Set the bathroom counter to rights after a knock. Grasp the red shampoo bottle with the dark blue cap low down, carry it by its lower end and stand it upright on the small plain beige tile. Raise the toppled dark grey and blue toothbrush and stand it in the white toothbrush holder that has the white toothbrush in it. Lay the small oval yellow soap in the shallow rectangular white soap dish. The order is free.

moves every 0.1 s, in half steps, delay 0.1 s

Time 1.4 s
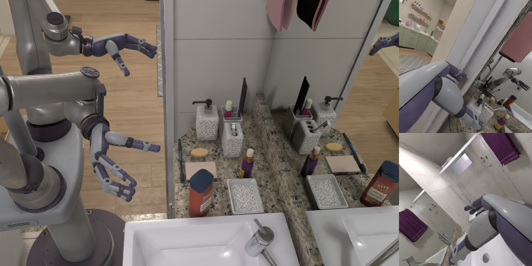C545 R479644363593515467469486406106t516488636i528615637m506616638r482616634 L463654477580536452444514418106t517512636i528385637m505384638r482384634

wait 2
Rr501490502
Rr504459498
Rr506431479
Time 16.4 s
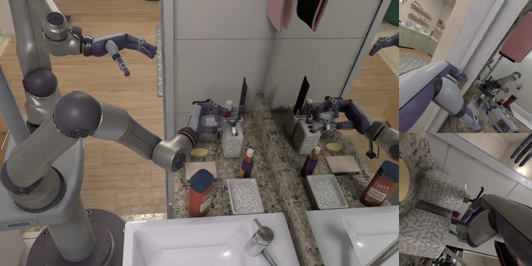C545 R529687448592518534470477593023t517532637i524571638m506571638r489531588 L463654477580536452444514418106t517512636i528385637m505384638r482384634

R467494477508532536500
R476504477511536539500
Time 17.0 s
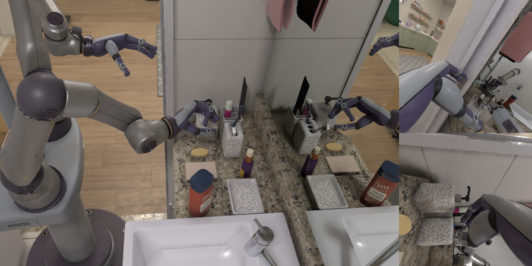C545 R521688439586550505516462591023t517532637i524571638m505571638r489531588 L463654477580536452444514418106t517512636i528385637m505384638r482384634

R500522494521540530500
R499524496520540529500
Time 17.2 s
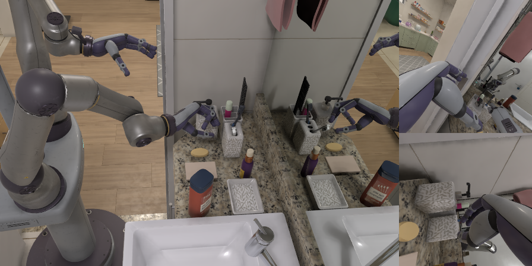C545 R520691438580560497534459585023t517532637i524571638m506571638r489531588 L463654477580536452444514418106t517512636i528385637m506384638r482384634

R495524498520540529500
R491524499521540530500
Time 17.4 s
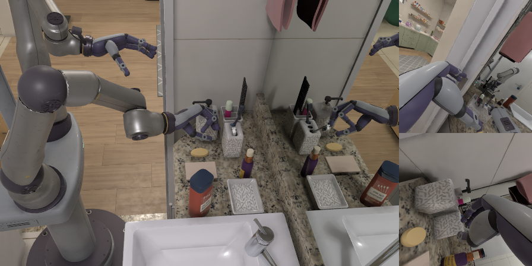C545 R520694437572568490550457575023t517532637i524571638m505571638r489531588 L463654477580536452444514418106t517512636i528385637m505384638r482384634

R489524500523540530500
R487524501523540530500
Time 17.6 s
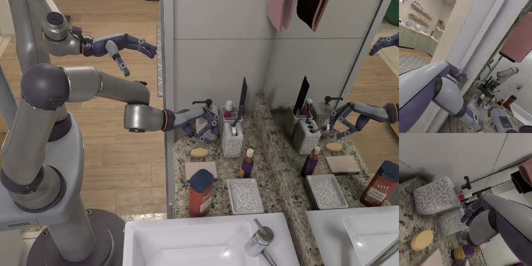C545 R519697437563577486565458563023t517532637i524571638m505571638r489531588 L463654477580536452445514418106t517512636i528385637m505384638r482384634

R485522500523540532500
R485518500526540533500
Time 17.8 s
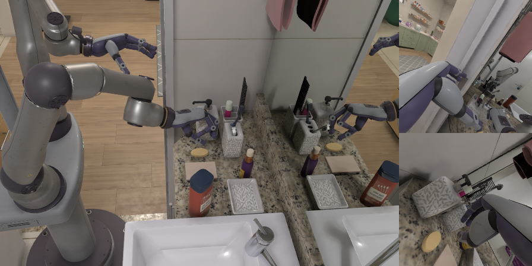C545 R517699437552584484578461549023t517532637i524571638m505571638r489531588 L463654477580536452445514418106t517512636i528385637m506384638r482384634

R486518502527540534500
R488518503525540535500
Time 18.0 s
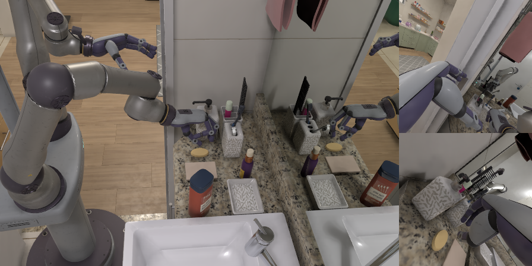C545 R515702437539591485589467532023t517532637i524571638m505571638r489531588 L463654477580536452444514418106t517512636i528385637m505384638r482384634

R492518501524540533500
R496518501521536530500
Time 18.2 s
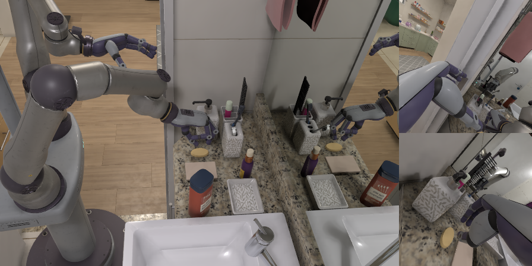C545 R513704437525596489596477516023t517532637i524571638m505571638r489531588 L463654477580536452444514418106t517512636i528385637m505384638r482384634

R498518505518530527500
R500514504513522521500
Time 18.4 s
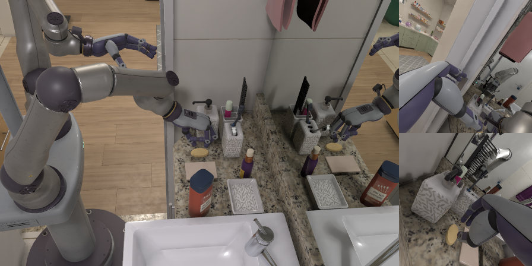C545 R512706438513599494599487500023t517532637i524571638m506571638r489531588 L463654477580536452444514418106t517512636i528385637m505384638r482384634

R499510503507512512500
R500506500503506507500
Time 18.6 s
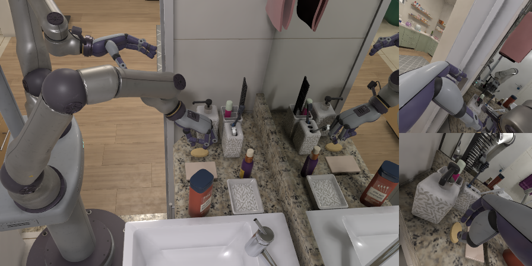C545 R511708438504600498599495491023t517532637i524571638m505571638r489531588 L463654477580536452444514418106t517512636i528385637m506384638r482384634

hold
hold
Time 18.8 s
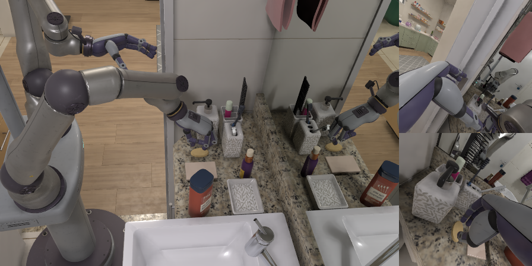C545 R511708438502600500599498488023t517532637i524571638m506571638r489531588 L463654477580536452444514418106t517512636i528385637m505384638r482384634

hold
Rt500494500i501506500m500506500
R500502500t500489500i501511500m500511500
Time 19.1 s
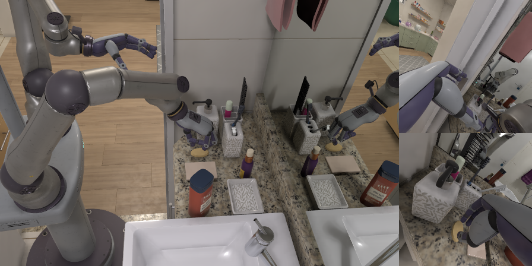C545 R511708438501600500599499488023t517532637i524571638m505571638r489531588 L463654477580536452444514418106t517512636i528385637m505384638r482384634

R502504499499502498500t500484500i501516500m500516500
R502506499500504500500t500482500i502517500m500517500
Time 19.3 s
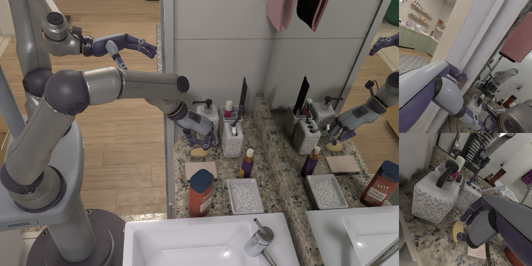C545 R511708438501600500599499488033t517527637i525577638m505576638r489531588 L463654477580536452444514418106t517512636i528385637m506384638r482384634

R500508500500506500500t500485500i501514500m500515500
R502508499500506500500i501509500
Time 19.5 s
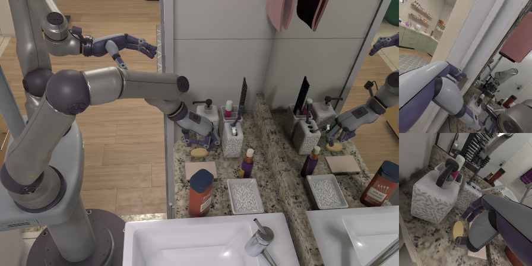C545 R511709438502600500599498487055t517516637i526587638m505587638r489531588 L463654477580536452444514418106t517512636i528385637m506384638r482384634

R502508499500504500500
R502508499500504500500
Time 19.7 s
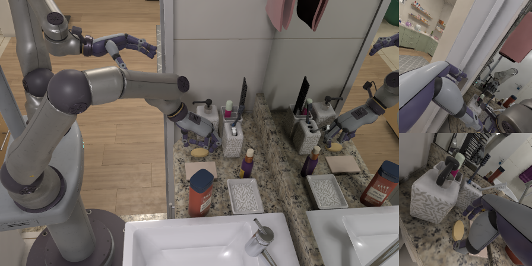C545 R511710438502600500599498484070t517508637i526595638m505595638r489531588 L463654477580536452444514418106t517512636i528385637m506384638r482384634

R500508500500504500500
R500508500500504500500
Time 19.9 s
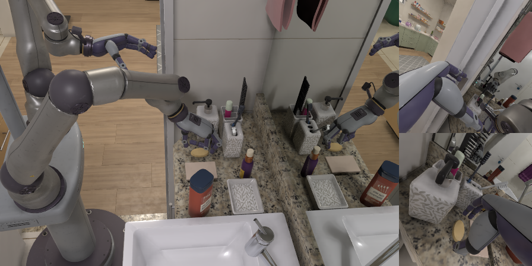C545 R512711438501600500599498483073t517507637i527596638m506596638r489531588 L463654477580536452444514418106t517512636i528385637m506384638r482384634

R502512499500504500500
R502518499
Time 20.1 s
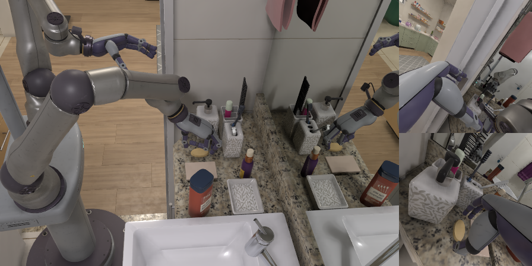C545 R512712438502600500598498481073t517507637i527596638m505596638r489531588 L463654477580536452444514418106t517512636i528385637m505384638r482384634

R500524500500502500500
R500524500
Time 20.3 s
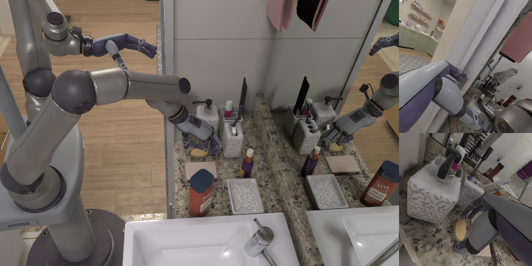C545 R512714438502600500598498481073t517507637i527596638m506596638r489531588 L463654477580536452444514418106t517512636i528385637m506384638r482384634

R500518500
R499512498
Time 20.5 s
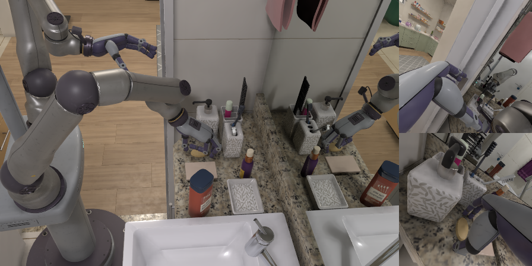C545 R512716438501600500598498480073t517507637i527596638m506596638r489531588 L463654477580536452444514418106t517512636i528385637m506384638r482384634

R500506500
hold
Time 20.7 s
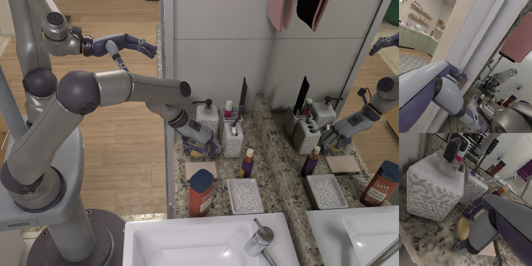C545 R512717438502600500598498480073t517507637i527596638m506596638r489531588 L463654477580536452444514418106t517512636i528385637m505384638r482384634

hold
Rt500505500i500498500m500497500
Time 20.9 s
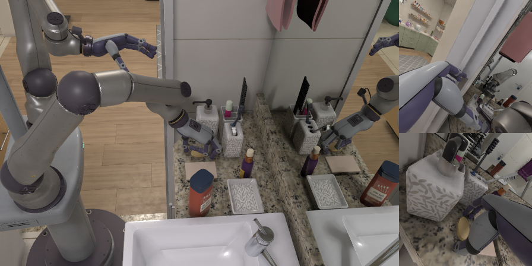C545 R512717438501600500598499480073t517507637i527596638m505596638r489531588 L463654477580536452444514418106t517512636i528385637m506384638r482384634

Rt500507500i500496500m500495500
Rm500495500
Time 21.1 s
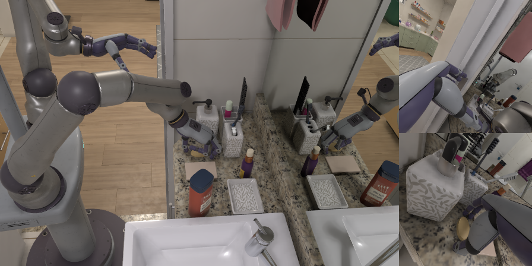C545 R512717438501600500598499480072t516507637i527595638m505595638r489531588 L463654477580536452444514418106t517512636i528385637m506384638r482384634

Ri500496500m500495500
Ri500495500m500495500
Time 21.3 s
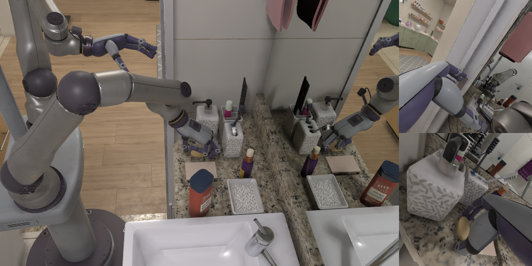C545 R512717438501600500598499480068t516508637i526593638m506592638r489531588 L463654477580536452444514418106t517512636i528385637m505384638r482384634

Rm500495500
Rt500501500i500495500m500495500
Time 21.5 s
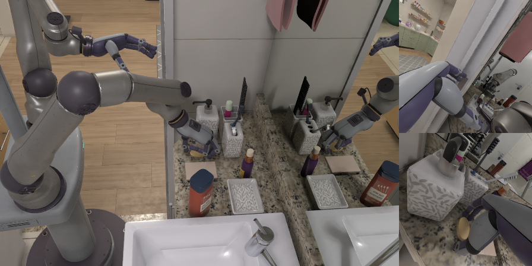C545 R512717438501600500598499480065t516508637i526590638m505589638r489531588 L463654477580536452444514418106t517512636i528385637m505384638r482384634

Ri500495500m500495500
Ri500495500m500495500
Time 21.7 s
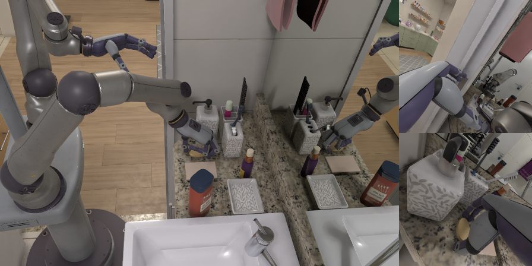C545 R512717438501600500598499480063t516508637i526587638m505586638r489531588 L463654477580536452444514418106t517512636i528385637m505384638r482384634

Ri500495500m500495500
Ri499494500m500494500
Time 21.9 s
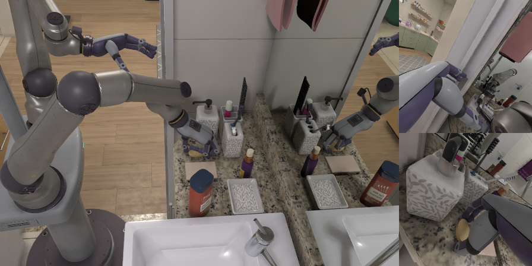C545 R512717438501600500598499480060t516507636i525584638m505583638r489531588 L463654477580536452444514418106t517512636i528385637m506384638r482384634

Ri499494500m500494500
Ri499494500m500494500
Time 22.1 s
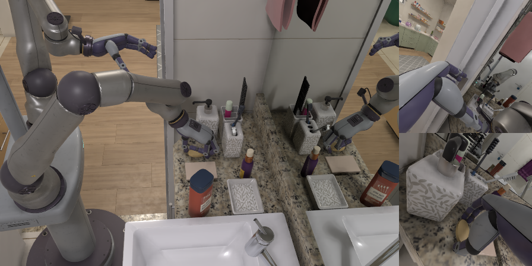C545 R512717438501600500598499480057t516507636i525581638m506580638r489531588 L463654477580536452444514418106t517512636i528385637m505384638r482384634

Ri500500499m500494500
Ri500502500m500494500
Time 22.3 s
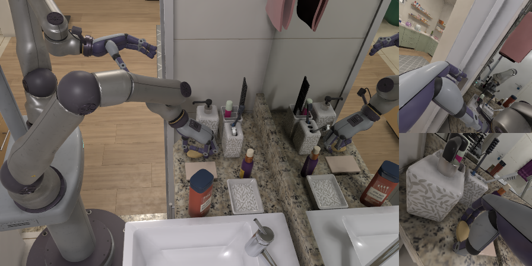C545 R512717438501600500598499480054t516507636i525577638m505576638r489531588 L463654477580536452444514418106t517512636i528385637m506384638r482384634

Rm500494500
Rm500494499
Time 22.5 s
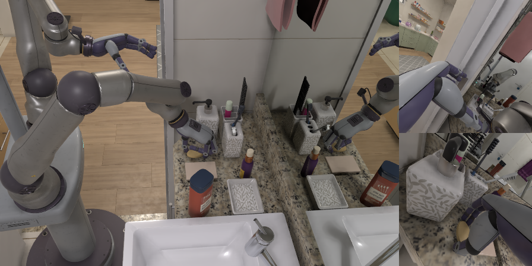C545 R512717438501600500598499480053t516507636i525579638m506573638r489531588 L463654477580536452444514418106t517512636i528385637m505384638r482384634

Rm500494500
Rm500495500
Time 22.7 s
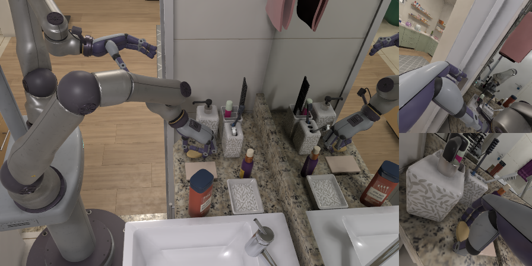C545 R512717438501600500598499480052t516507636i525580638m505570638r489531588 L463654477580536452444514418106t517512636i528385637m505384638r482384634

Rt500505501i500498500m500500499
Rt500510500i500496499m500499499r500499498
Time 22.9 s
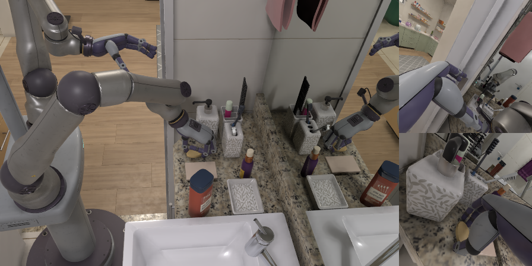C545 R512717438501600500598499480051t516507636i525580638m506568638r489531588 L463654477580536452444514418106t517512636i528385637m505384638r482384634

Rt501515500i500494499m500497498r500498495
Rt501515499i500494499m500494498
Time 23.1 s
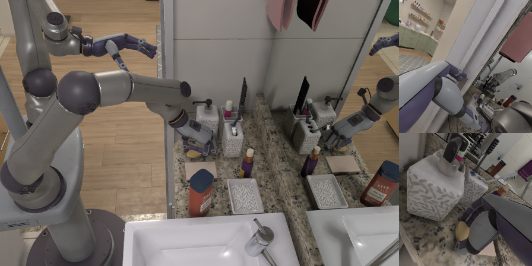C545 R512717438501600500598499480048t516508637i525577638m506569638r489530587 L463654477580536452444514418106t517512636i528385637m505384638r482384634

Rt501516499i500495499m500493498r500499495
Ri500496499m500492498r500499495
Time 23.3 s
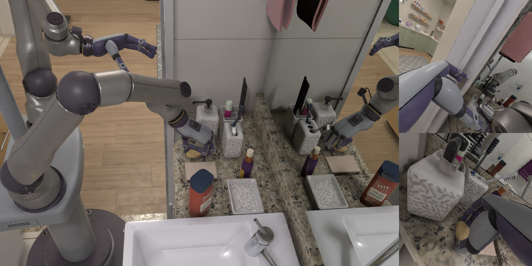C545 R512717438501600500598499480045t516510637i525574637m505568637r489529583 L463654477580536452444514418106t517512636i528385637m506384638r482384634

Rt501516499i500496499m500492497r500499495
Rm500492497r500499495
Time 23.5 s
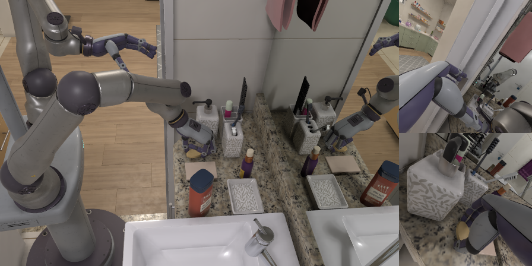C545 R512717438501600500598499480044t517510637i524573637m506568638r489528580 L463654477580536452444514418106t517512636i528385637m506384638r482384634

Rr500499495
R500500500r500499495
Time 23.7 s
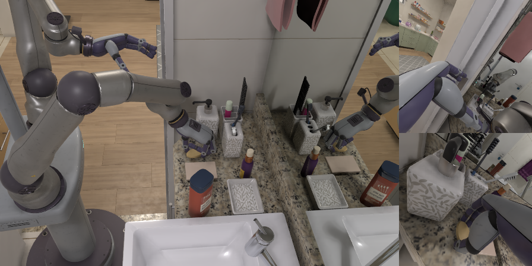C545 R512717438501600500598499480044t517510637i524573637m506568638r489528577 L463654477580536452444514418106t517512636i528385637m506384638r482384634

R501492497r500500495
R504478494499502498500
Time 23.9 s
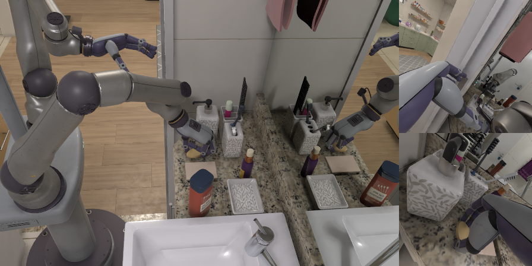C545 R512717438501600500598499480043t517511637i524573637m505568638r489527574 L463654477580536452444514418106t517512636i528385637m505384638r482384634

R509464485500508500500
R520456468501518502500t500515499r500500498
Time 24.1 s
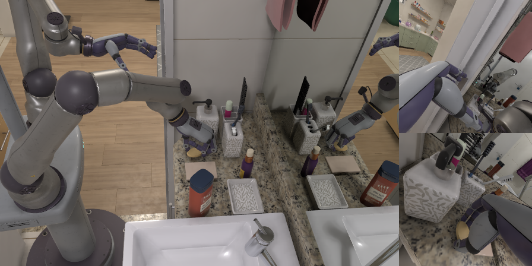C545 R512714437501600500598499479043t517511637i524573637m505568638r489528572 L463654477580536452444514418106t517512636i528385637m506384638r482384634

R533454448501528502500
R547458429501540502500
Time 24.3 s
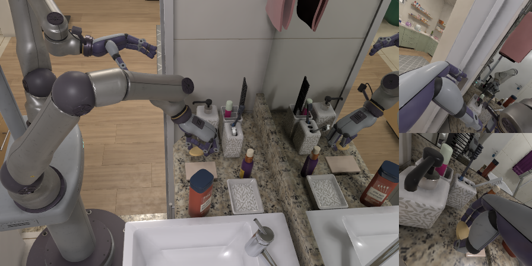C545 R515709433501600500596499471043t517511637i524573637m506568638r489528571 L463654477580536452444514418106t517512636i528385637m506384638r482384634

R557462417499548503500
R564468412499552503500
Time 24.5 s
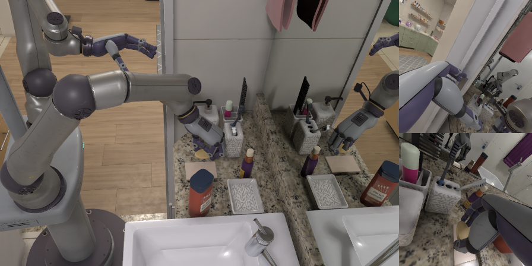C545 R521705425500600500589500455043t517511637i524574637m506568638r489528570 L463654477580536452444514418106t517512636i528385637m506384638r482384634

R567476410498554501500
R570484407497556499500
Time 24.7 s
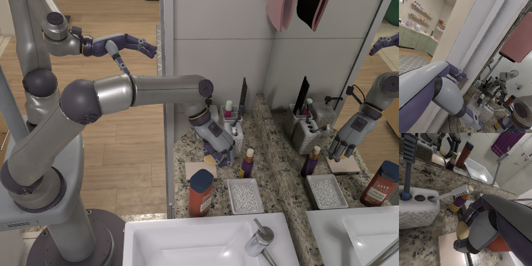C545 R528701415499600500579501439043t517511637i524574637m506568638r489528570 L463654477580536452445514418106t517512636i528385637m505384638r482384634

R567492409497554497500
R558498414497548497500
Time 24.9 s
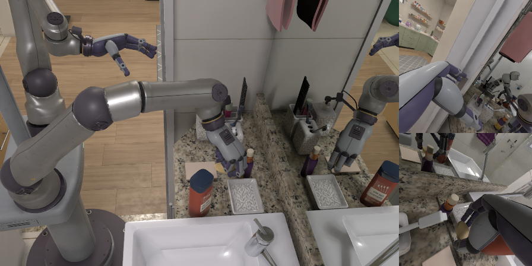C545 R535700405499600500564500423043t517511637i524574637m505568638r489528570 L463654477580536452445514418106t517512636i528385637m505384638r482384634

R547502425497540497500
R533502443499530496500
